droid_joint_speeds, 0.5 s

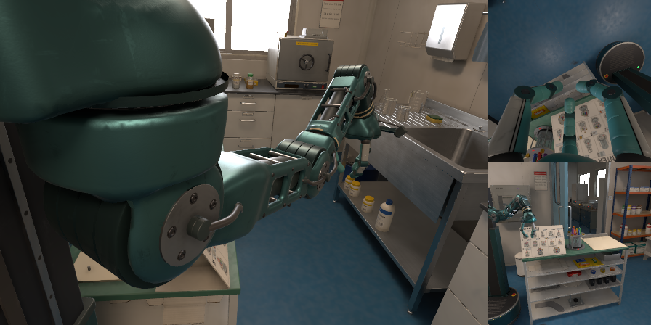R joints -62 67 58 -13 -87 -164, 399 542 312, 0 0 -100, -75 -66 0, 26, tips 0 -21 152, 18 11 152, -18 11 152. Torso joints 686. Base. Camera 172 -200 655, -6 90 -43, 99 9 5

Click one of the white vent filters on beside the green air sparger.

[0.00, 0.00, -0.01, 0.00, 0.01, 0.00, 0.82, 0.000, 0.000, 0.000, 0.000, 0.000, 0.000, 0.000, 0.000, 0.000, 0.000, -0.150, 0.011, -0.293]
